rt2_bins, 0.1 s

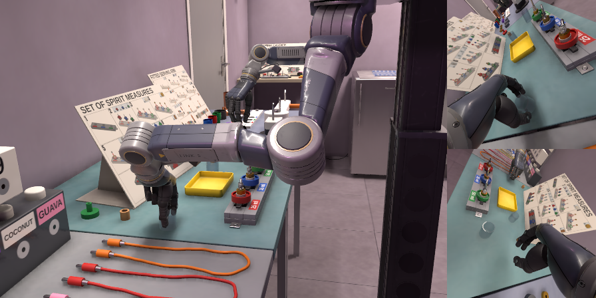R 393 -269 132, 0 0 -100, 49 87 0, 20, tips 15 29 124, 24 64 126, 7 65 125, -10 40 66, -22 39 59. L 455 292 29, 0 0 -100, -17 98 -1, 42, tips 15 -19 124, 23 -76 125, 7 -76 125, -10 -40 66, -22 -40 59. Base. Camera 98 1115 447, 24 -93 -28, -97 -24 -4

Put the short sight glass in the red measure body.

0 128 128 128 128 128 128 200 128 128 128 128 128 128 128 128 128 128 128 128 128 128 128 128 128 128 128 128 128 163 128 128 128 128 129 128 128 129 128 128 128 128 128 128 128 128 128 128
